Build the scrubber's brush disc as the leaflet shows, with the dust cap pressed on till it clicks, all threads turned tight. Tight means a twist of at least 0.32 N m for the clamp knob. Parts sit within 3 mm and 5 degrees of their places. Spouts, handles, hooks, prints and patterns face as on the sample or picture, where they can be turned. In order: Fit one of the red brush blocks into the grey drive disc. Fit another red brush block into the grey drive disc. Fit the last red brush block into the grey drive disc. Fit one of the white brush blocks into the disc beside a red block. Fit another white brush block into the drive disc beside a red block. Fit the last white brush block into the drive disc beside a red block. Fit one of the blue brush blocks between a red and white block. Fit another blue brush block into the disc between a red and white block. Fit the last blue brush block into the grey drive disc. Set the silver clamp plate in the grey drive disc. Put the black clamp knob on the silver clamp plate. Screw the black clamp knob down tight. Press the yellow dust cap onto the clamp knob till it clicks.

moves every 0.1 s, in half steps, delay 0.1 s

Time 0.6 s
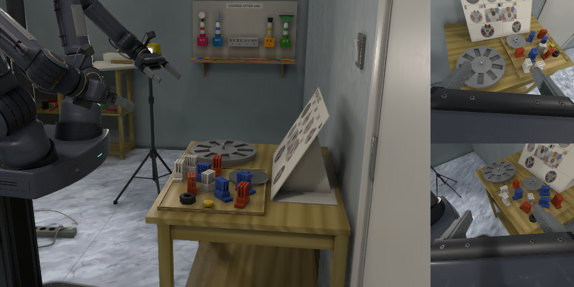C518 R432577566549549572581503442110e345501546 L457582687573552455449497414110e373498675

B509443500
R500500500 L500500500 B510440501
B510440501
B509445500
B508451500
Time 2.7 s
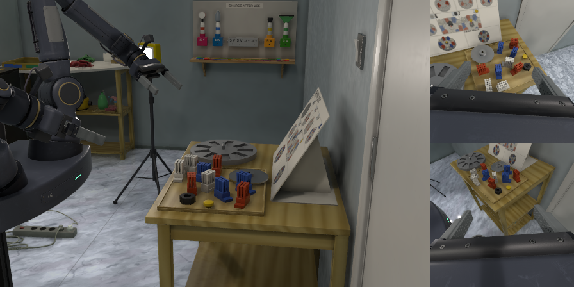C518 R429582506561549561570503428110e341501498 L464580630569554452445497417110e370498631

R502524430498536500500 L573506424504506502500
R499524436498536500500 L575512422504504502460
R499522441498538500500 L575518422504500504460
R498518449498536500500 L571524427504498504460
R497516455498536500500 L568532429504494502460
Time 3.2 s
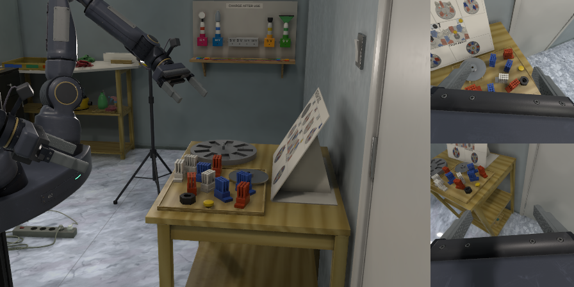C518 R429588489577550540545502411110e342501498 L482582612565557450440498420110e384501645

R494516461498536500500 L568542431502492502469
R494512465498536500500 L564550433502488502500
R495508469498532500500 L562556435504486502500
R496504481500520500500 L555566438504484502500e624576524
L549570441504484502500e620582509
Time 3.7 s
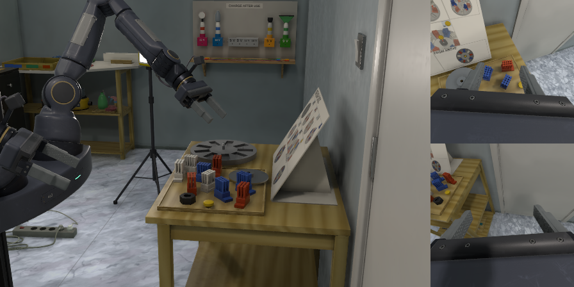C518 R428592477586550508510500400110e340501500 L502595590567561457447499415059e414512654

R498500500 L544578445504482502500e617590497
L538584450502484502500e604590484
L529582459502488500500
L524578466502490500500
L519566478502492500500
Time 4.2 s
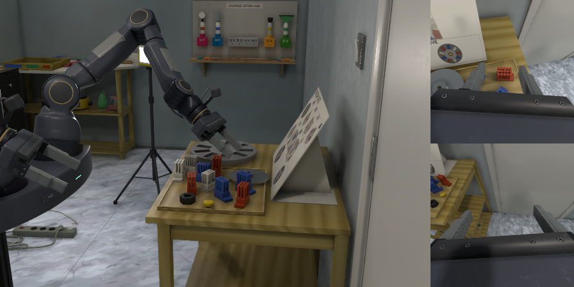C518 R428593476586550506507500400110e340501501 L513614577570564468459499409059e442535652

L514560483500494500500
L511546489
L507534493
L504518498
L500504500
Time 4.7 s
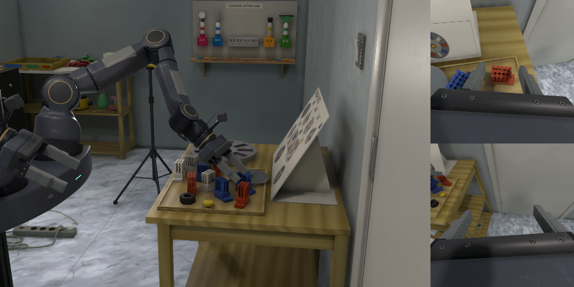C518 R428593476586550506507500400110e340501501 L518631572571564472463500407059e452549648

hold
hold
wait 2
L498496502
R496498502
hold
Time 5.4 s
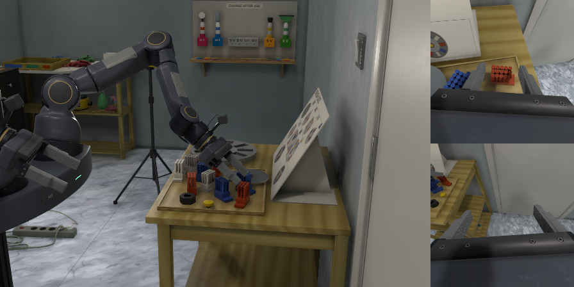C518 R428593476586550506507500400110e340501501 L518632572571564472463500407059e453550648

hold
L498498500
hold
L500508500
L504526498
L506538497502498502500
L506536497
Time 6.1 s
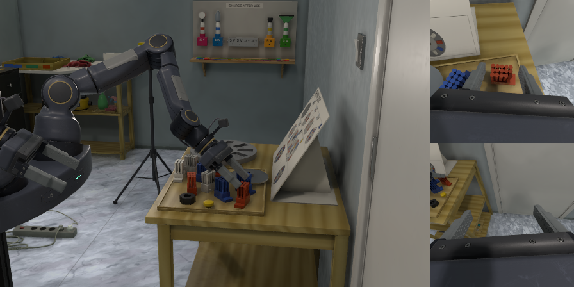C518 R428593476586550506507500400110e340501501 L519635571571564472463500407059e454552648

R498498500 L504524498500500500500
hold
hold
L498498500
L498500500500500500460
L498500500500500500460
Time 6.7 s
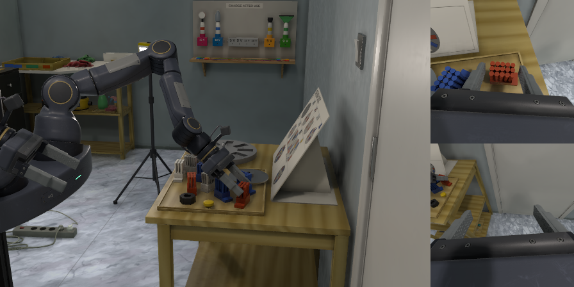C518 R428592476586550506507500400110e340501501 L520640571571565472464500407059e456557647

L498498502500500500460
hold
hold
L500498500500500500460
L500498500500500500490
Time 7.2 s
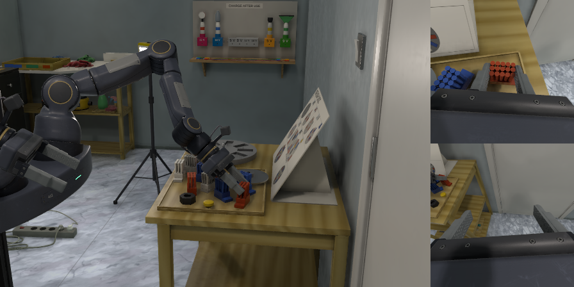C518 R428592476586550506507500400110e340501501 L520640571571565472464500407040e456557647

L498498500500500500490
L498498500500500500490
hold
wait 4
L498474504
L497448508
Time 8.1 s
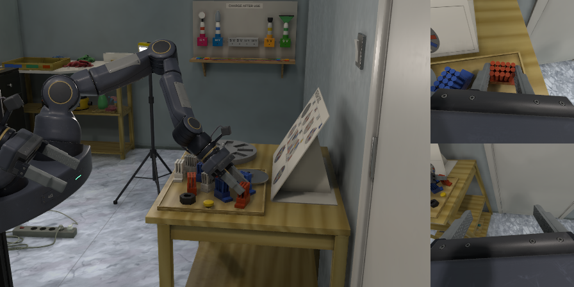C518 R428593476586550506507500400110e340501501 L520640571571565473464500407040e456556647

L495426524500494498500
L491420545500486500500
L488432571500482500500
L486448591500482500500
L484474605500482500500
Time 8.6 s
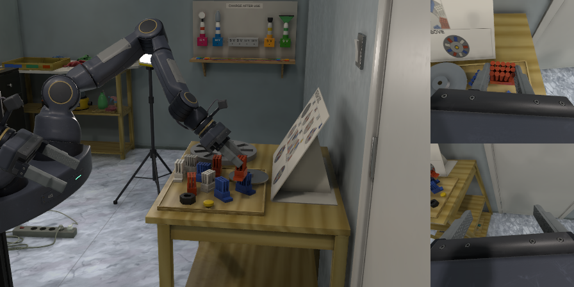C518 R428593476586550506507500400110e340501501 L519623580573565479472500404040e447540651

L483490611500482500500
L483500611500482500500
L481502611500482500500
L481504611500482500500
L481502611500482500500e451492543
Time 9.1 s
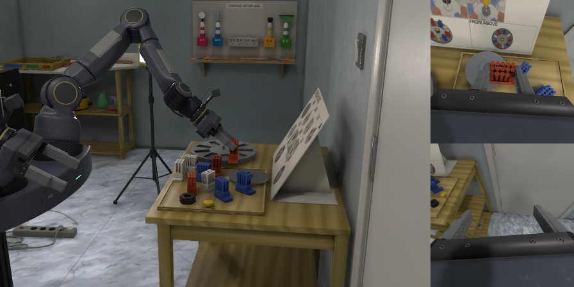C518 R428592476586550506507500400110e340501501 L514620609576565491488500401040e433532663

L481502613500482500500e451492539
L481502611500484498500
L481504611502482498500
L482502609502482500500
L482502607500482500500
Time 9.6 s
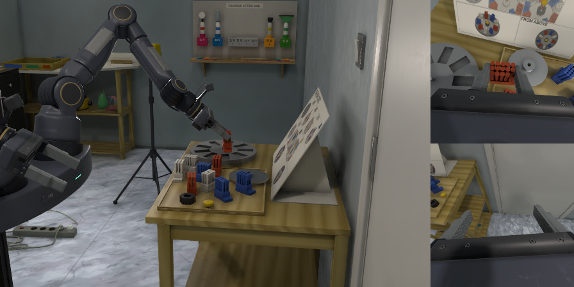C518 R428592476586550506507500400110e340500501 L510621640577564503504500400040e420530673

L479502612500482500500
L480502608500482500500
L481500613500482500500
L482502609500482500500
L480502608500482500500
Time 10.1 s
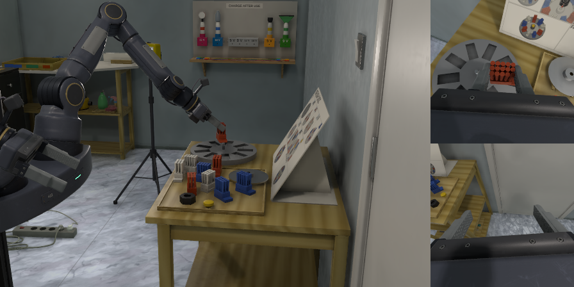C518 R428592476586550506507500400110e340500501 L505622672574565517522500402040e409528677

L480506606500482498500
L482510603502484498500
L484516591502486500500
L486524575500486500500
L488532557500488500500
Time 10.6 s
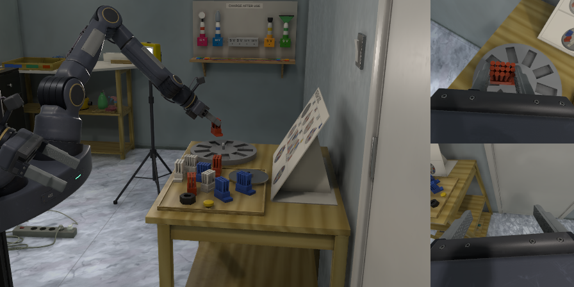C518 R428592476586550506507500400110e340500501 L500625699571564528536500407040e403531682

L492536537500490500500
L496532520
L497528508
L498514502
hold
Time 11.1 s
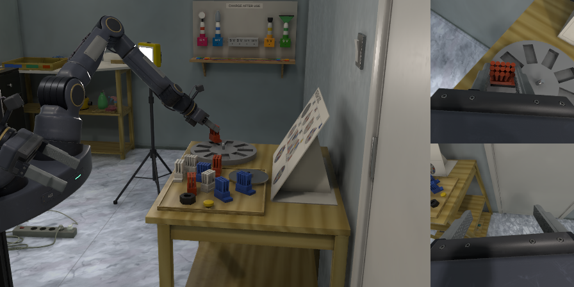C518 R428592476586550506507500400110e340500501 L499634707569565532542500409040e403540688

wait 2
L498498498
hold
L498498498
hold
L498498498
hold
L498498498
hold
L496502500
L494508499
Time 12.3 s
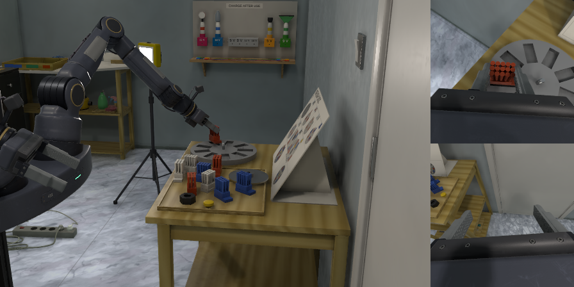C518 R428592476586550506507500400110e340500501 L499635706569564532542500409040e403541689

L496512500500502500500
L498514500
L498514500
L498512500500500500519
hold
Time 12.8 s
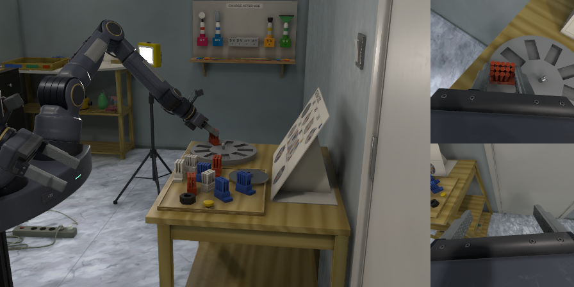C518 R428592476586550506507500400110e340500501 L498638706570565531541500409040e403544691

hold
hold
hold
hold
hold
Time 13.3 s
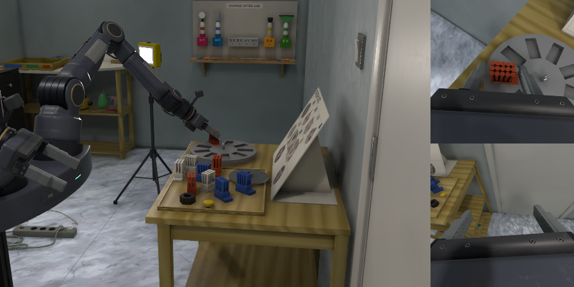C518 R428592476586550506507500400110e340500501 L498639706570565531541500409059e403545691

hold
L491476493
L483452486500498500500
L479432473498488500500
L480424460498476502484
L485430438498470504500
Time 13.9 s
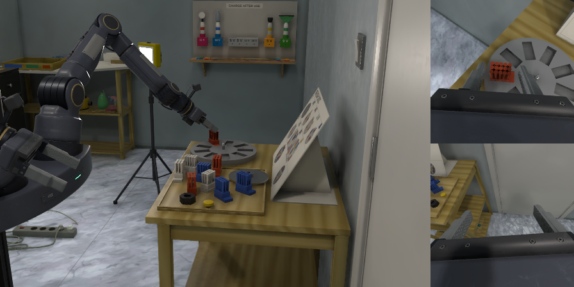C518 R428592476586550506507500400110e340500501 L496630704568565533544499410059e401536686

L491442420496466504500
L498464409496466504500
L503480402496466504500
L508492394496466504500
L510498394498466504500e572530484
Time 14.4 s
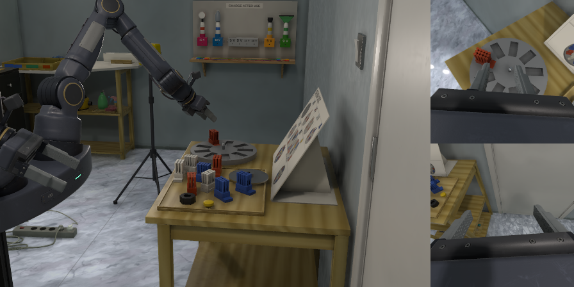C518 R428592476586550506507500400110e340500501 L494618685556568548567498425043e410522671

L509500398498466504500
L509498398496466504500
L507496398496466504500
L508498394498466502500
L509504402498466502500
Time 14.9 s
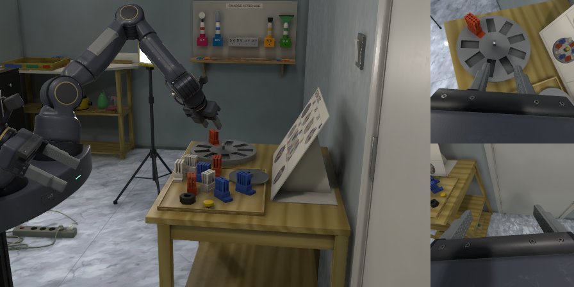C518 R428592476586550506507500400110e340501501 L497617654534572561588498453043e431531663

L509510406496468504500e575550442
L507524422498472504500e564552449
L507538438498476502500
L504546464498482500500
L502546484498486500500
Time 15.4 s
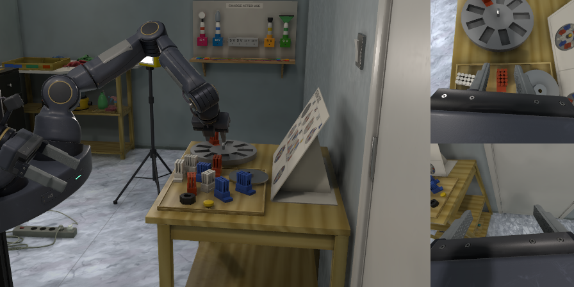C518 R428592476586550506507500400110e340501501 L500623631514574566598500480043e450543648

L502540500
L502530504
hold
L498504502
hold
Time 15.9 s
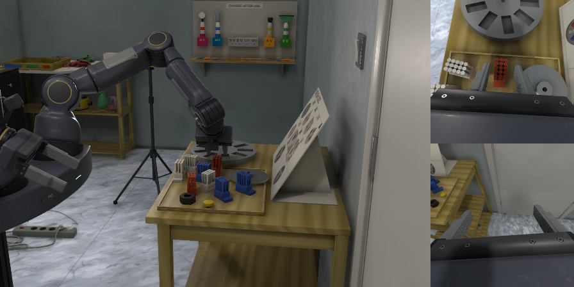C518 R428592476586550506507500400110e340501501 L500632630510574566599500486043e454550645

hold
hold
hold
L500496502
hold
L498498502
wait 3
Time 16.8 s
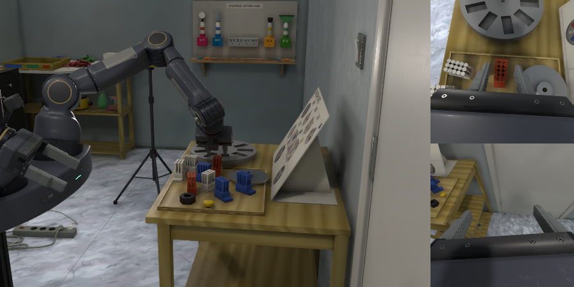C518 R428592476586550506507500400110e340501501 L500632630510574566599500486043e454550646

L499518508
L498536514
L498540514
L499532512
L497518508
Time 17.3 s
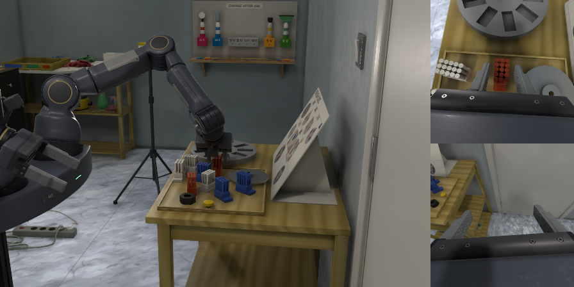C518 R428593476586550506507500400110e340501501 L500638632510574566599500486043e455553646

hold
hold
L498498500500500500460
L498498500500500500460
L498498500500500500460
hold
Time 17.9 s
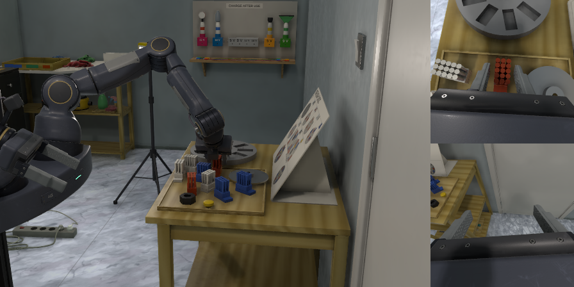C518 R428592476586550506507500400110e340501501 L500640633510574566599500486042e455554646

L498498500500500500473
hold
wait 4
L502482504500504500500
L507464511500510500500e486480517
L512460521500522500500
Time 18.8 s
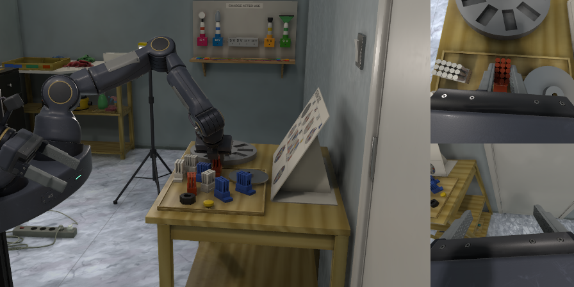C518 R428593476586550506507500400110e340501501 L500639633510574566599500485024e454553647

L518464534500530500500
L522470541500534500500
L525476543500536500500
L525482543500538500500
L525484545498536498500
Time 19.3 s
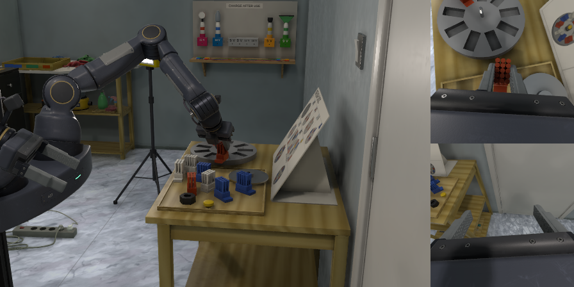C518 R428592476586550506507500400110e340500501 L506630642527574561591501459024e446544656

L525486545498536498500
L525490545500536500500
L525492545500536500500
L525492545500536500500
L523492543500536500500e462494536
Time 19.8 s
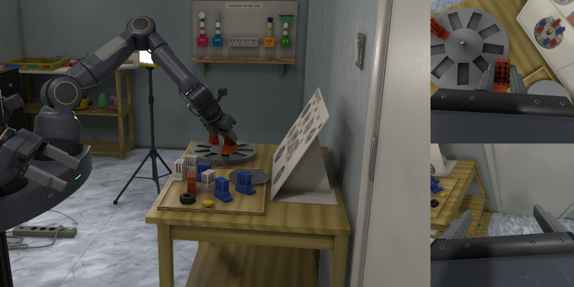C518 R428592476586550506507500400110e340500501 L513628654546575548572500430024e436538666

L525492545500538498500
L525492545500538498500
L523492543500536500500
L521494543500536500500
L521496543500536500500
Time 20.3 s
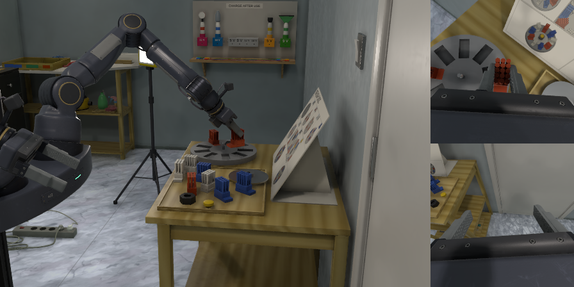C518 R428592476586550506507500400110e340500501 L520626666560575529544500410024e426537674

L521498543500536500500
L521502543500538500500
L522506541500538498500e476560554
L520512536500536498500e473588565
L514522534500534498500
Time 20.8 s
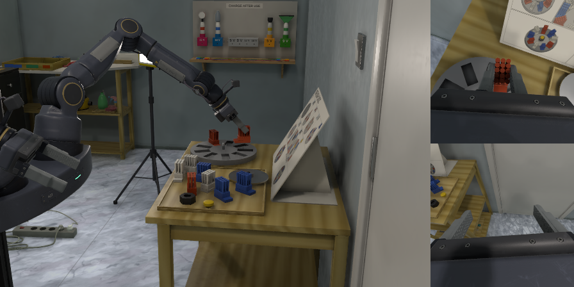C518 R428593476586550506507500400110e340501501 L527627678566575507511500401024e421544682

L509528523500530498500
L504530515502520500500
L502526504502508500500
L498514500
hold
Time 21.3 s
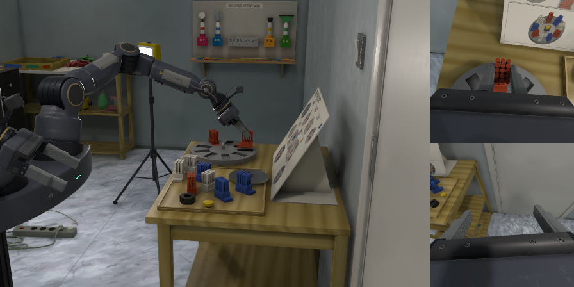C518 R428592476586550506507500400110e340501501 L530634684566574493490500400024e417563692

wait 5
L498496498
hold
hold
hold
L498502498
L500508498
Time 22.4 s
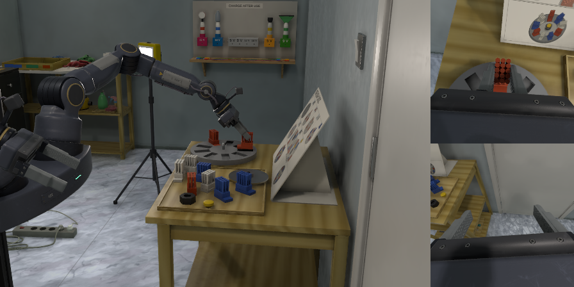C518 R428592476586550506507500400110e340501501 L530635683566574494490500400024e418563692

L500512498500500498500
L498512500
L496512500
L498512500500500500519
L500506500
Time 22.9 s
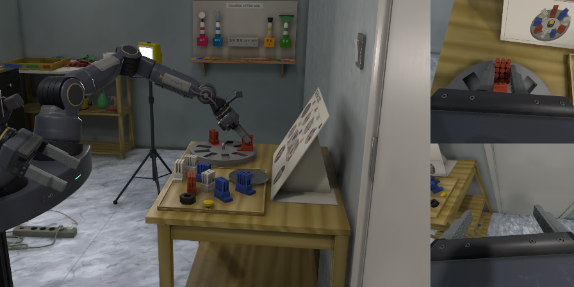C518 R428592476586550506507500400110e340501501 L530638683567574494490500400024e418565692

L498500498
hold
hold
hold
hold
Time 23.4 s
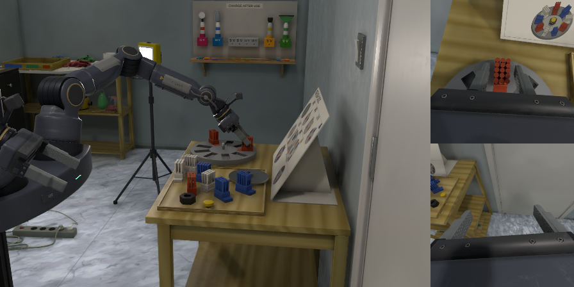C518 R428592476586550506507500400110e340501501 L530640683567574494490500400043e418566692

hold
L490474499
L480448496500500500515
L468424484500498498500
L459418469
L452426448500496498500
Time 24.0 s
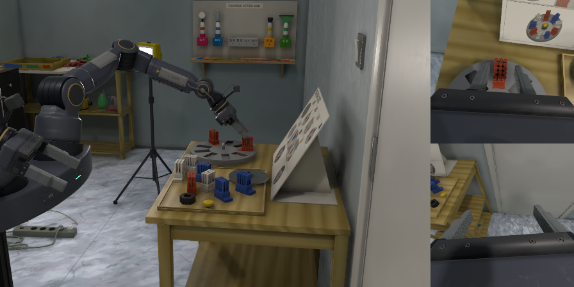C518 R428592476586550506507500400110e340501501 L526630682567574494491500400046e414558692

L448444430500496498500
L448466422500496498500
L453482418500496498500
L457492421498496498500e509424435
L460498427e497466472
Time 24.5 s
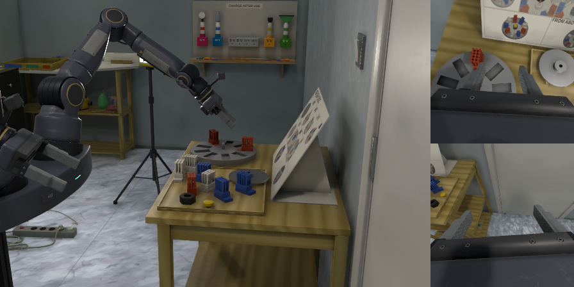C518 R428592476586550506507500400110e340501501 L514618664569572497495501400058e410530679

L462500429498496498500e492496499
L458500423
L454496412500496498500
L450496404500494496500
L451496402
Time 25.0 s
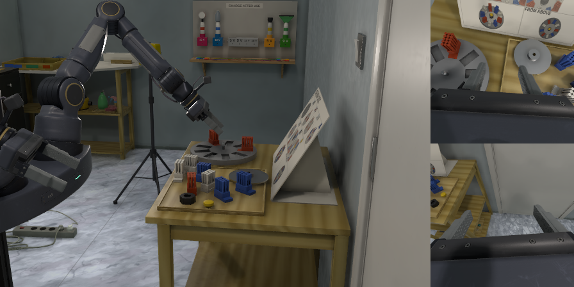C518 R428592476586550506507500400110e340501501 L502617643570571499498501400058e409527676

L451498402498496498500
L450498404498496498500
L450498404498496498500e560526483
L450500406500494498500
L452504406500494498500
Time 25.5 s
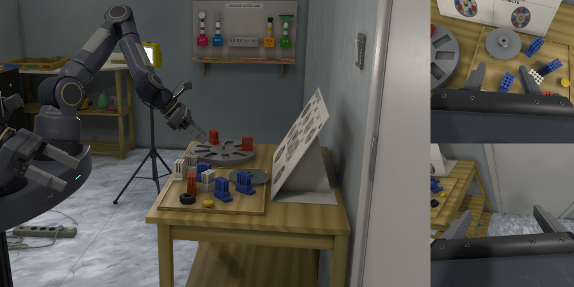C518 R428592476586550506507500400110e340501501 L491617619572569501501500400058e420531674

L454510408500496498500
L465522420500496498500
L475534433500496498500
L489544452500498498500e570564448
L497548472
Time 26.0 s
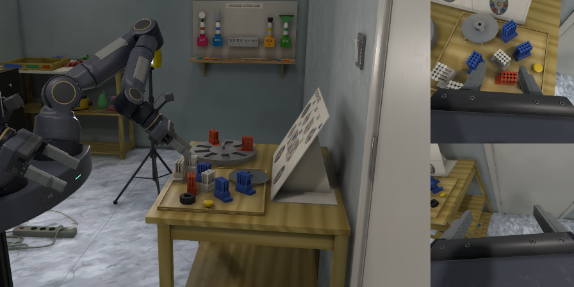C518 R428593476586550506507500400110e340500501 L479622594574568505506500400058e444542658

L504540486
L507530495
L504518500
L500506502
hold
